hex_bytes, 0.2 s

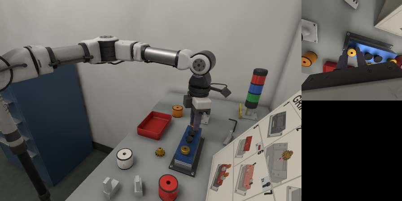R 152 336 483, -1 100 0, 7 0 -100, 24. Base. Camera 409, -1 44 90, 100 2 0

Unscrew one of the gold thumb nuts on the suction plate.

7FE8027FC7FF7FE2A7FFF800800800
